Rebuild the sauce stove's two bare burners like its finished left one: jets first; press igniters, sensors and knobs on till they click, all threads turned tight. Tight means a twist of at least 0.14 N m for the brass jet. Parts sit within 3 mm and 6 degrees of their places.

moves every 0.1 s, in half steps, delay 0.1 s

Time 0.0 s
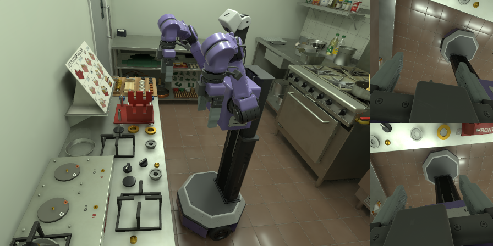C533 R488603497500600500474500597094e511572574 L528598407500600500474500597094e555562485

hold
R500494500 L500494500
R500482500e500484500 L500482500e500482500
R500466500e500464500 L500466500e500464500
R502448501e500448500 L500448500e500448500
R502434501e505442498 L502434501e503442497
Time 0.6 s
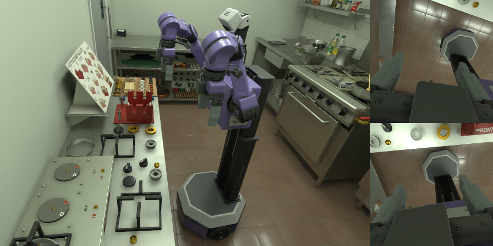C533 R488600497500600500474500597094e512570574 L527596407500600500474500597094e555560484

R501432503e506442496 L501434503e503442497
R500438500e503444497 L500438500e503444499
R500446500e500446500 L500446500e500446500
R500448500e500446500 L500446500e500446500
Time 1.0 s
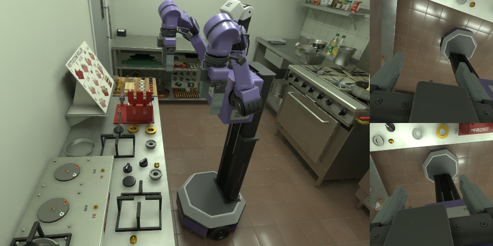C533 R489589497500600500474500597094e512560574 L528585407500600500474500597094e555550484

R500450500e497448501 L500450500e499448502
R500460500e493450506 L500458500e496450505
R500476500e493466506 Le496466505
hold
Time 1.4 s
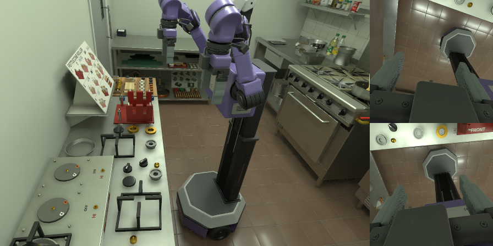C533 R489581497500600500475500597094e512550574 L528576407500600500474500597094e555540484

hold
hold
hold
hold
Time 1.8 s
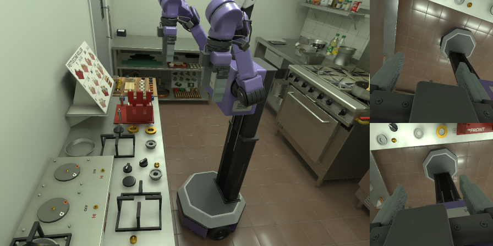C533 R488580497500600500474500597094e511549574 L527576407500600500474500597094e555539484

hold
Le510496497
Le529488492
Le548480486
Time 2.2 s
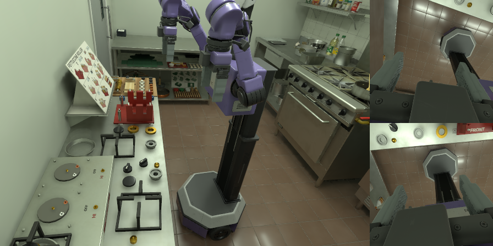C533 R488580497500600500474500597094e511549574 L528576407500600500474500597094e555539484

L500498500500500500460e558478481
R500504511500504500500 L495508507500498500460e547484490
R496514528500508500500 L483524517500494500460
R490528556500516500500 L466550532500488500485
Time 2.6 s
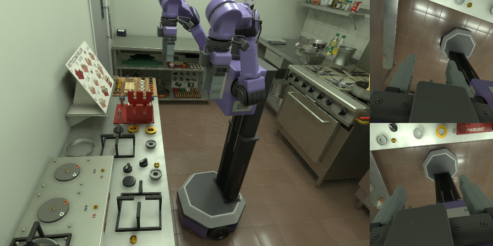C533 R489580498500600500475500597094e511549574 L527576407500600500474500597054e563536482

R482540581500522500500 L446572546500482500500
R476550602500528500500 L436590557500476500500
R476556613500532500500 L430600561500474500500e475514538
R478560616500532500500 L430606561500472500500e488508525
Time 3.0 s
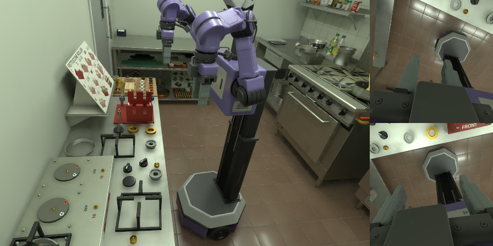C533 R486587511500600500488500599094e507549588 L519588415500600500464500593041e560537487

R479560616500534500500 L431608559499474502500e497504514
R479560616500534500500 L431608559499472502500e491504507
R479560616501534498500 L430608561500474500500e490504498
R479562618501534498500 L429606563500472500500e487502484
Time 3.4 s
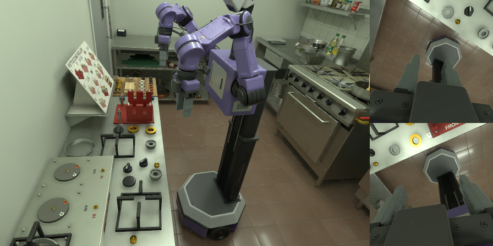C533 R482599533500600499510501599094e503555614 L506609426500600500448500585041e557539490

R479562618501534498500 L429608563500474500500e485500471
R477560617502534501500 L431610559499472502500e479504466
R479560616502534501500 L436614555501472503500e467510464
R477560617502534501500 L443620549501472503500e456518464
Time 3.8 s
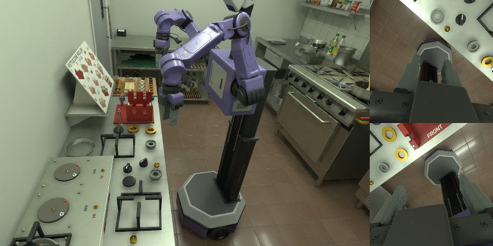C533 R479608550500600499527501596094e505560627 L496625435501600500436501577041e555539487

R477560617503534499500 L450626543501474503500e447524460
R476560619501534498500 L456632537499478502500e437534468
R477560617501534498500 L465636530499482502500e430544476
R477560617502534501500 L475638521499486502500
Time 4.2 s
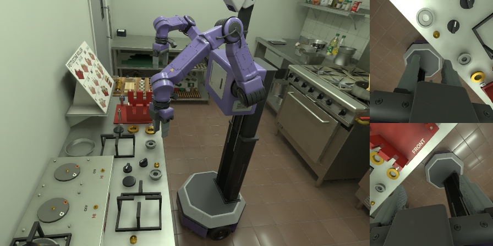C533 R475618570500600499545501589094e510570644 L487646442500600500426500567041e547543481

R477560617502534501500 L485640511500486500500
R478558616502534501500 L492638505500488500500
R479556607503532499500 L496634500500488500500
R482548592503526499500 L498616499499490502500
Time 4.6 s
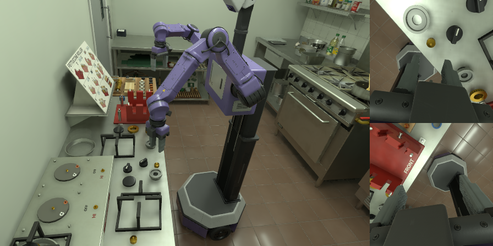C533 R472628589500600499562501579094e518584657 L484669445501600500421501561041e534552478

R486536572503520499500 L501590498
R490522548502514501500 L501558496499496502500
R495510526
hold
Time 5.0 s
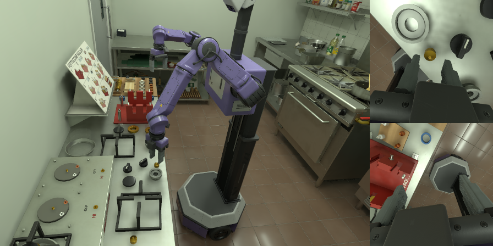C533 R470634600500600499570501571094e524596662 L484684445500600500418500558041e526561474

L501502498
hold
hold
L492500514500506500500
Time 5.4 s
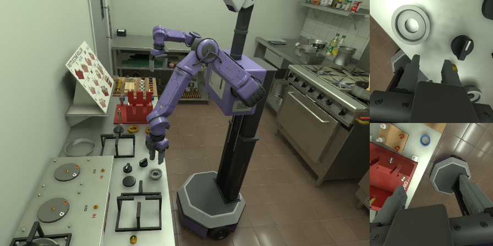C533 R470634601500600500571500570094e524597663 L484684444500600500418500558041e526562473

L485500529500512500500
L473500548500520500500
L468500556500524500500e495504519
L469500554500522500500e497504514
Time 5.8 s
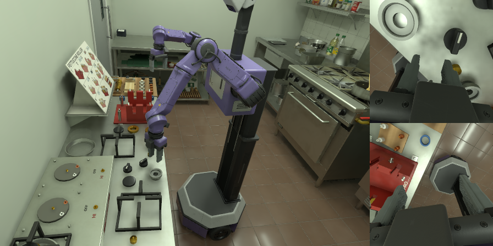C533 R470634601500600500571500571094e524597663 L482684449500600500423500563041e525562475

L475502544500518500500e498504512
L486502527
hold
hold
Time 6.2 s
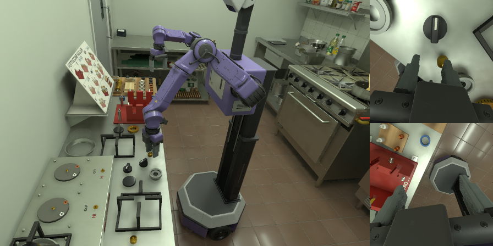C533 R469634601500600500571500571094e524597663 L478685456500600500429500571041e525563478

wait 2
L494500511
L487498523502500501500e500500496
L482498532e500500496
L482498530e500500494
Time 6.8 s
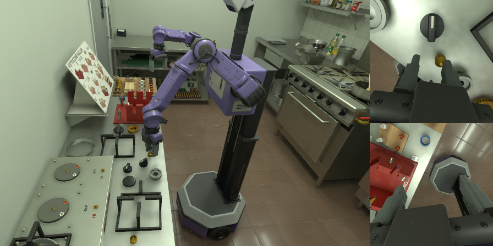C533 R469634601500600500571500571094e524597663 L477685458500600500429500571041e525563478

L488500519
hold
hold
hold
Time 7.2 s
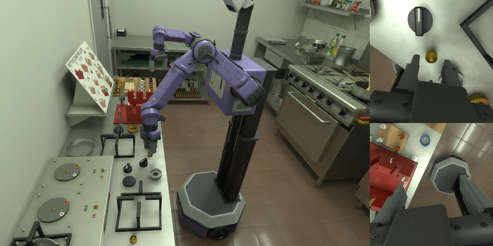C533 R469634601500600500571500571094e524597663 L475684462500600500429500571041e524564478

L500516500
L499532502
L500544500
L498542499
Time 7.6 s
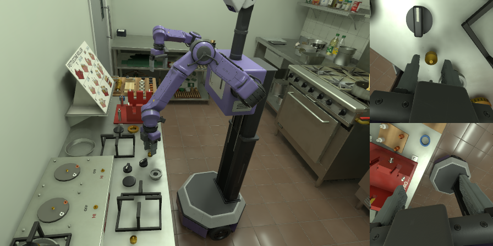C533 R470634601500600500571500571094e524597663 L475687462500600501429500571041e523565477

L500530500
hold
hold
hold
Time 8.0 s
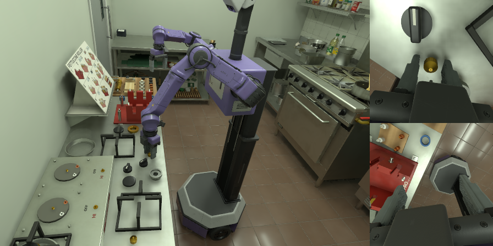C533 R469634601500600500571500571094e524597663 L475692462500600501429500571041e521569477

L500500500500500500460
hold
hold
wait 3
L500484496498496499500
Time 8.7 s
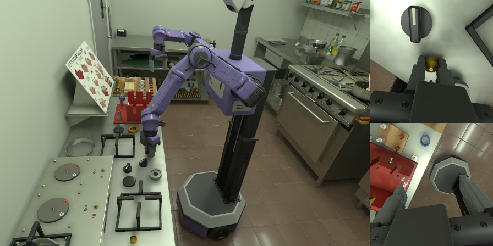C533 R470634601500600500571500571094e524597663 L475692462500600501429500571023e521569477

L498466489498490499500
L494444476500480500500
L492432465500468500500
L487422455500460500500
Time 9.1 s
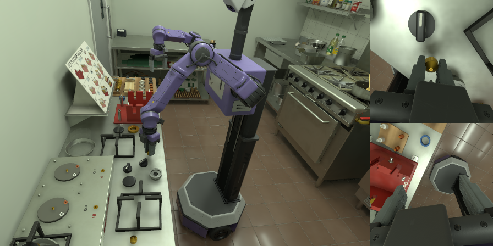C533 R469634601500600500571500571094e524597662 L474686460500600500425500566023e523566477

L486418452500456500500
L486418452500456500500
L487424456500460500500
L490438464500468500500
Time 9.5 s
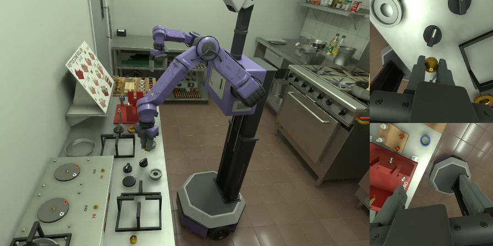C533 R469634601500600500571500571094e524597663 L472673452500600500411500545023e527561477

L494454472500476500500
L496474483500486500500
hold
hold
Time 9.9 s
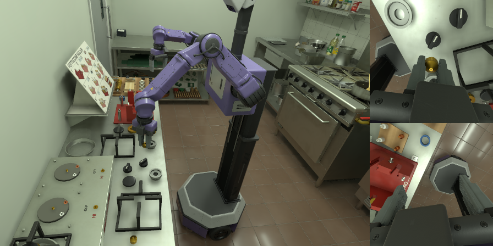C533 R470634601500600500571500571094e524597663 L471666448500600500406500533023e529558477

hold
hold
B500500503
B500500513
B500500527
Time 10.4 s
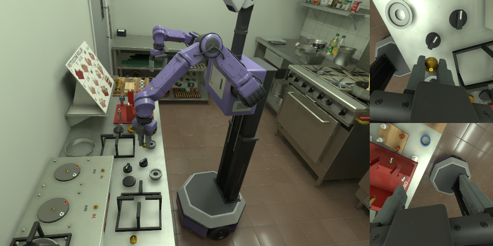C533 R469634600500600500570500571094e523597662 L471666447500600500405500532023e530558476

L501500496 B500500542
R500498496 B500500554
L504500495 B500500565
R500500496 B500500572
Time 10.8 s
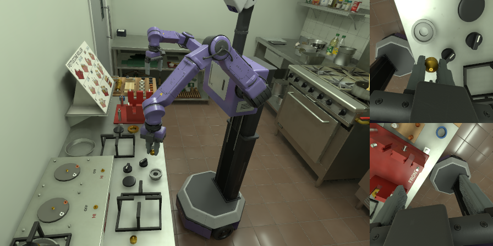C533 R463634586500600500561500579094e511597655 L483666433500600500402500520023e536558471

L503500499500498500500 B500500577
R501500498 B500500579
B500500579
B500500575
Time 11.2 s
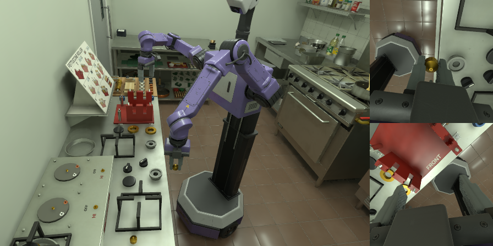C533 R456634557500600500543500591094e489596637 L510666414500600500400500497023e552558462

B500500568
B500500559
B500500548
R499500504 B500500535
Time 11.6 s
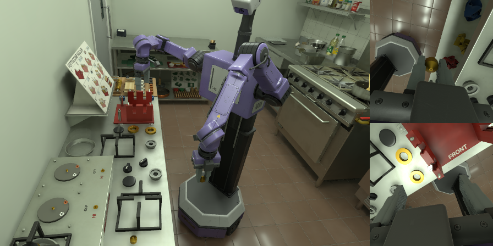C533 R455634533500600500525500597094e472596616 L535666402500600500402500479023e568558457

R499500504 L497498501 B500500521
L497498503 B502500508
R499500504 L497498503500502500500 B511500500
R499500504 B526500498
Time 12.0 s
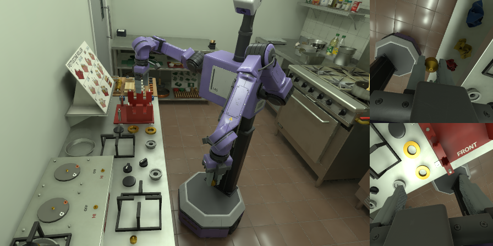C533 R456634526500600500520500598094e466596608 L542666399500600500404500474023e574558456

L495502496 B541500498
B552500499
B560500499
B563500500
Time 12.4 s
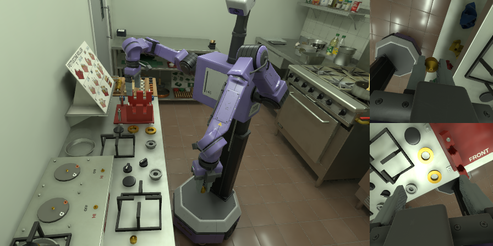C533 R444634514500600499520501598094e457597598 L530666387500600500403500475023e564558445

B561500499
B554500499
B544500499
B531500500
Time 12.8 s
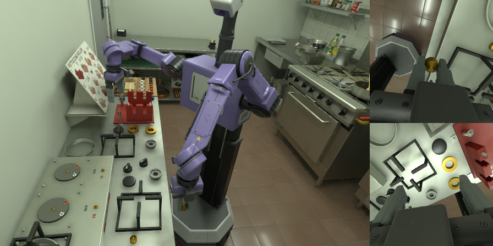C533 R426634494500600500520500598094e438597576 L512666367500600500403500475023e545558424

B515500500
B504500496
B499500488
B499500477
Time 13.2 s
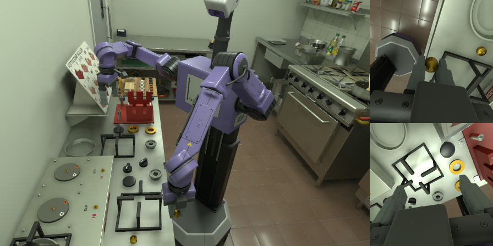C533 R424634492500600500521500598094e436597573 L509666364500600500403500476023e542558421

L497500501 B499500466
B500500455
R497502501 L496500500 B500500446
L499498504 B500500438
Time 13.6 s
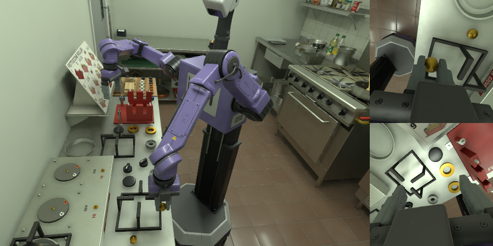C533 R423634506500600500531500595094e442597584 L494666370500600500401500486023e535558422

B500500431
B500500425
R499500502 L497500501 B500500420
B500500417
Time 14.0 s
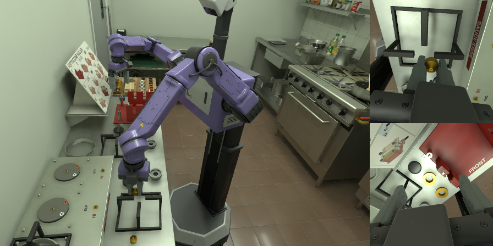C533 R426634532500600500549500587094e459597604 L469666385500600500400500506023e519558427

B500500415
B500500415
B500500415
B500500418
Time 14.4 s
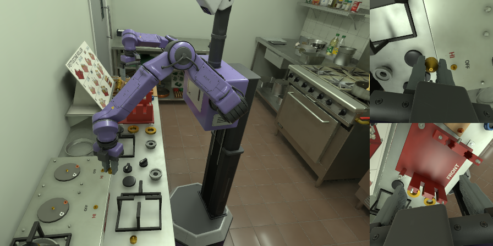C533 R436634562500600500569500573094e485597623 L442666409500600500404500529023e502558438

B500500422
B500500428
B500500434
B500500442
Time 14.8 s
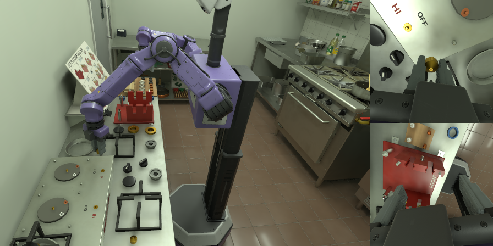C533 R451634586500600500583500556094e513597636 L424666436500600500413500549023e488558451

L501500496 B500500451
R499500497 B500500460
B500500470
L501500496 B500500481
